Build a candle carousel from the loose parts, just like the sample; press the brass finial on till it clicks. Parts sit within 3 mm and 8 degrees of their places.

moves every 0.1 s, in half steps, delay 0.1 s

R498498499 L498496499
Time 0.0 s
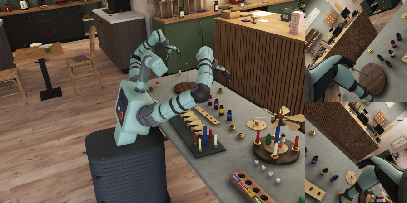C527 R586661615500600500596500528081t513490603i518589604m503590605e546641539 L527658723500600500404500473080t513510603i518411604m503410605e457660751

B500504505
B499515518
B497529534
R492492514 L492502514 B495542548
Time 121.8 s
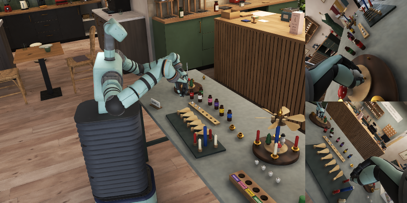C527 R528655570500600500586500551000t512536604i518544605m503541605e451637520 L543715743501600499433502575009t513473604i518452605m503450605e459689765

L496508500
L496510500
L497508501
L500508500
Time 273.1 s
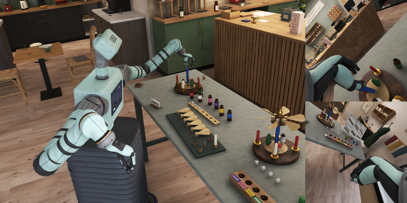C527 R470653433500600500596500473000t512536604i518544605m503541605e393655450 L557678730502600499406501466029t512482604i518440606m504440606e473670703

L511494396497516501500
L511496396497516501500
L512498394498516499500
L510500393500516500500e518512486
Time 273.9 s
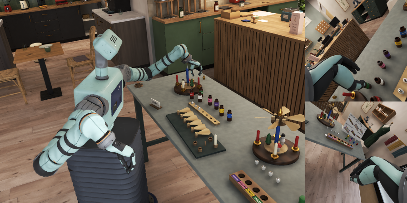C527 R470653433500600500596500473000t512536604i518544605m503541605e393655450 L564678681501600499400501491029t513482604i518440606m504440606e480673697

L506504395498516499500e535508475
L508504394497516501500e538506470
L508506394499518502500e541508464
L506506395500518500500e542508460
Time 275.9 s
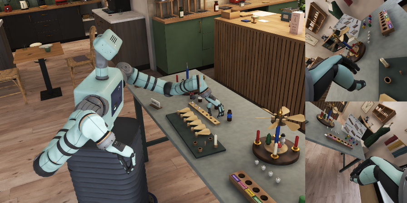C527 R470653433500600500596500473000t512536604i518544605m503541605e393655450 L571693567499600500413499549029t513482604i518440606m504440606e514678634

L488528422499512497500
L487528445498510499500
L486522473500508500500
L490514494
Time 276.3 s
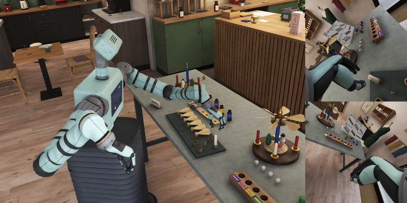C527 R470653432500600500596500473000t512536604i518544605m503541605e393655450 L568699552499600501417499556029t513482604i518440606m504440606e513678625

hold
L498498503
hold
hold
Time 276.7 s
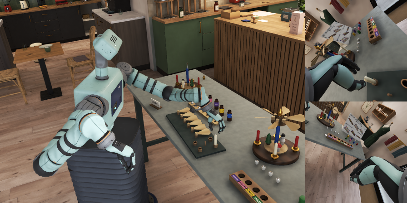C527 R470653433500600500596500473000t512536604i518544605m503541605e393655450 L568701551500600501418499557029t513482604i518440606m504440606e512678625

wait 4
L500496504
hold
hold
L498496503
hold
L498500503t500497500i500504500m500504500
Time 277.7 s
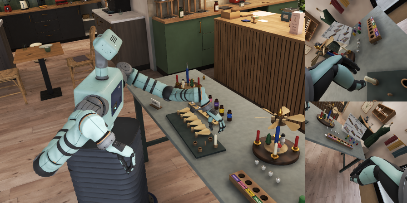C527 R470653433500600500596500473000t512536604i518544605m503541605e393655450 L568700552500600501418499557029t513482604i518440606m504440606e512678626

L498510503498500499500i499503499m500502499
L498524503t501492499i499506499m500503499
L498536503t500499500i500502500
L498542503t500496499i500504500m500502500
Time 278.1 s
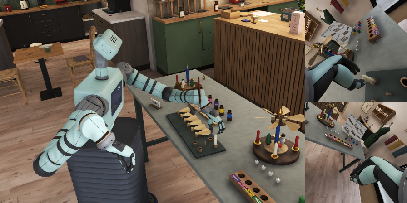C527 R470653433500600500596500473000t512536604i518544605m503541605e393655450 L568707552500600500418500557020t513477604i518445605m504443605e511681626

L499536502t500501500i500499500m500501500
L499526502t500497499i500502499
L498512503t500501500i500498500
Lt500501501
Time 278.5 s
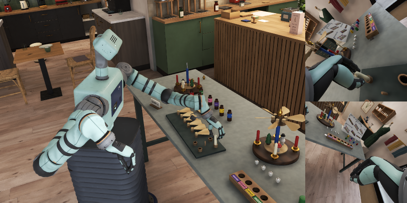C527 R470653433500600500596500473000t512536604i518544605m503541605e393655450 L568713552500600500418500557018t513476604i518446605m504444605e510683627

hold
Lt500500501i500502500m500502500
Lt500495500i500504500m500504500
Li500504500
Lt500495500i500504500m500504500
Lt500495500i500504500m500504500
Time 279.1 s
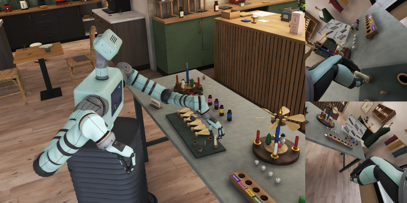C527 R470653433500600500596500473000t512536604i518544605m503541605e393655450 L568713552500600500418500557012t513473605i518448605m504448605e510683627

Li500505500m500504500
Lt500501500i500499500m500504500
Lm500504500
Lm500504500
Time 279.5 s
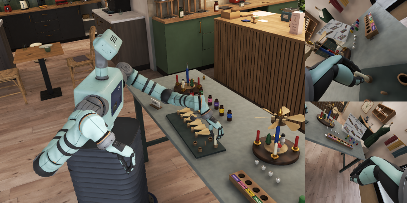C527 R470653433500600500596500473000t512536604i518544605m503541605e393655450 L568712552500600500418500557010t513473605i518449606m504452605e510683627

Lm500504501
Lm500505500
Lt500494498i500503499m500500499
Lt501489497i500507498m500501498
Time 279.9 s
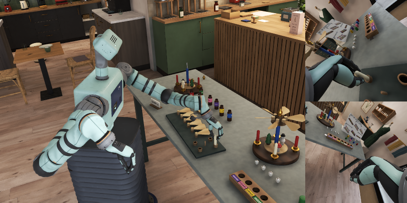C527 R470653433500600500596500473000t512536604i518544605m503541605e393655450 L568713552500600500418500557008t513473605i518448605m504457606e510683627

Lt500494500i500505500m500501500
Lt500497499i500503499m500502500
Lt501493498i499506498m500503500
Lt502488495i499509496m500504498
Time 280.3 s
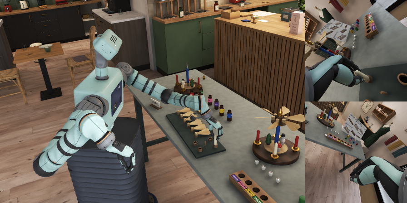C527 R470653433500600500596500473000t512536604i518544605m503541605e393655450 L568712552500600500418500557005t512471605i518449606m504457605e510683627

hold
Lt502488496i500510497m500503499
hold
Li499511496m500501500
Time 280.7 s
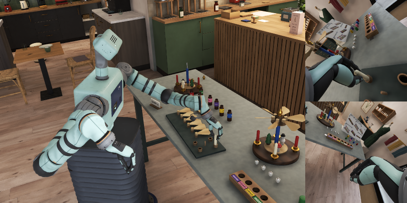C527 R470653433500600500596500473000t512536604i518544605m503541605e393655450 L568713552500600500418500557001t512469604i518448605m504461604e510683627

L497492501m500501499
L499474502
L496454502
L490446505
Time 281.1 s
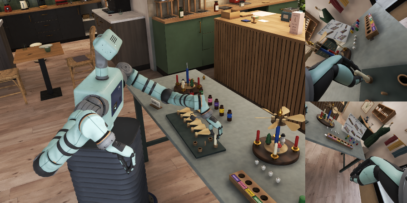C527 R470653433500600500596500473000t512536604i518544605m503541605e393655450 L568709552500600500418500557001t512469604i517449605m504461603e511682627

L480444506
L460436511
L445426513
L438420516
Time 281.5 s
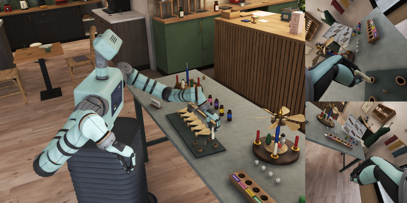C527 R470653433500600500596500473000t512536604i518544605m503541605e393655450 L561696553500600500418500557001t512469604i517449605m504461603e512680628

L438422516499500502500
L449436513
L463452510
L478472505
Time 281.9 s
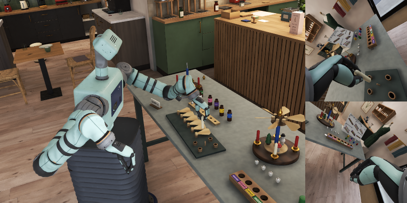C527 R470653433500600500596500473000t512536604i518544605m503541605e393655450 L550681555500600499418501557001t512469604i517449605m504461603e513678629

hold
Lt504489496
hold
L498496503
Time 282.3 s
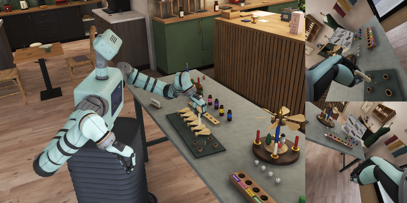C527 R470653433500600500596500473000t512536604i518544605m503541605e393655450 L548680556500600499418500557001t512469604i517449605m504461603e514677629

B500507505
B501520515
B502534525
B502545532
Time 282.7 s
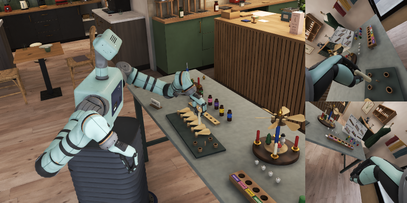C527 R475654438500600501597500476000t512536604i518544605m503541605e400655457 L550679563500600500416500555001t513469604i517448605m504461603e513677641

B502554539
B501559543
B501560543
B502557541
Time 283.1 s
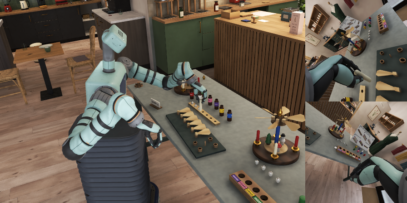C527 R498652473500600500599500488000t512536604i518544605m503541605e421655480 L556680606500600499410500544001t513469604i517448605m504461603e510677677

B502550537
B501541531
B501530522
B501516512
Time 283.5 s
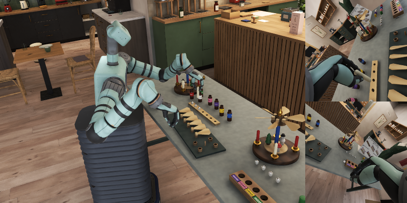C527 R514652504500600500600500499000t512536604i518544605m503541605e434655499 L557680643500600499406500534001t513469604i517448605m504461603e504677704

hold
hold
hold
hold
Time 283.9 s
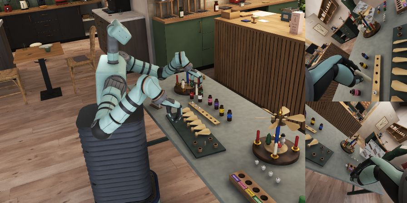C527 R515653504500600500600500500000t512536604i518544605m503541605e435655501 L557679643500600500406500533001t513469604i517448605m504461603e504677705

hold
Lt502490497
hold
hold
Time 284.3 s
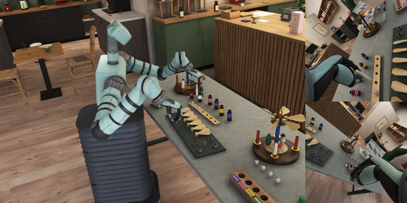C527 R515652505500600500600500500000t512536604i518544605m503541605e435655501 L557680645500600499406500533001t513469604i517449605m504461603e504677705

hold
hold
L511500524
L528504546500498500500
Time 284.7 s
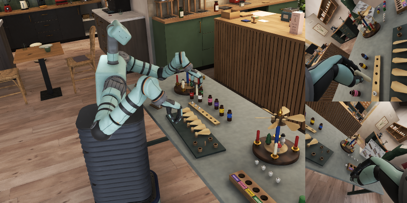C527 R515653504500600500600500500000t512536604i518544605m503541605e435655501 L557680644500600499406500533001t512469604i517449605m504461603e504677706

L541506566500494500500
L547508579500494500500
L546508588500494500500
L544506591501494498500
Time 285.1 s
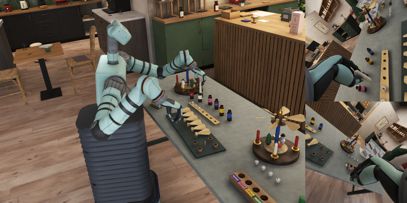C527 R515653505500600500600500500000t512536604i518544605m503541605e435655501 L567682659499600499405500530001t512469604i517449605m504461603e502677714

L539506593501494498500
L535506595
L531504597500496500500
L528506598500494500500
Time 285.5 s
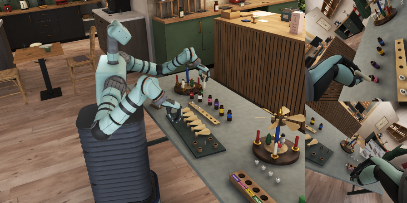C527 R515653505500600500600500500000t512536604i518544605m503541605e435655501 L575684680499600500404500527001t512469604i517449605m504461603e499675723

L524506598501494498500e486500529
L518504599501494498500
L516506599501494498500
L513506600500494500500
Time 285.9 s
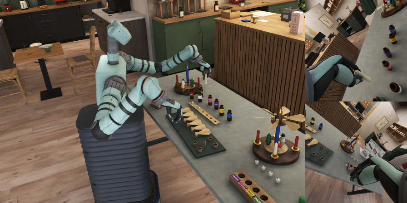C527 R515653505500600500600500500000t512536604i518544605m503541605e435655501 L581686705500600500402500522001t512469604i517449605m504461603e496675731

L509506602500494500500
L505506602501494498500
L500508602501494498500
L496510601500494500500
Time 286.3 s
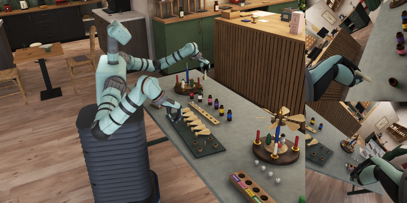C527 R515653505500600500600500500000t512536604i518544605m503541605e435655501 L582688727500600499402500518001t512469604i517449605m504461603e493672737

L490512600500494500500
L482512600501494498500
L473514596503494499500
L464520591502494501500
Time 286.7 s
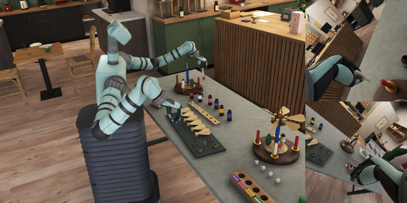C527 R515653505500600500600500500000t512536604i518544605m503541605e435655501 L580691746500600499401500514001t512469604i517449605m504461603e488671744

L455524580500494500500
L446526568
L447524547503496499500
L452520527502496501500
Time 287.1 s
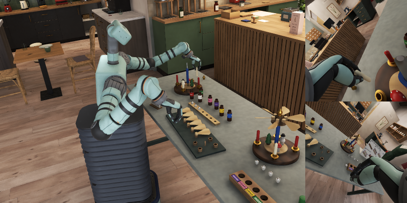C527 R515653505500600500600500500000t512536604i518544605m503541605e435655501 L569697763500600500401500510001t512469604i517449605m504461603e477674751

L461516513500496500500
L471512505
L485504502
L493500500499500502500
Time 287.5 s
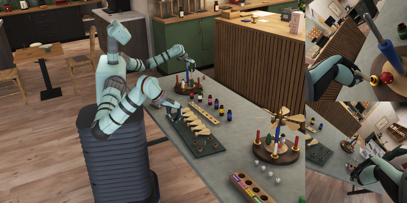C527 R515653505500600500600500500000t512536604i518544605m503541605e435655501 L562701765500600500400500508001t512469604i517449605m504461603e471677754

hold
hold
hold
hold
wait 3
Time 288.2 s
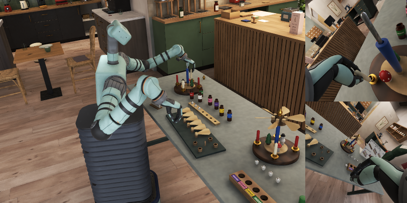C527 R515653505500600500600500500000t512536604i518544605m503541605e435655501 L562701765500600500400500508001t512469604i517449605m504461603e471677754

L498496499
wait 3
L500500500498500499500
L504502500495500497500
L504504500492500497500
L504506500492500497500
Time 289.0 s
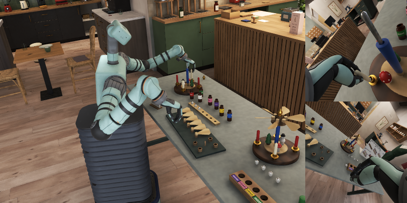C527 R515653505500600500600500500000t512536604i518544605m503541605e435655501 L563701765501600497400501508001t512469604i517449605m504461603e472678753

L502508501
L497508501
L497508501
L498508499
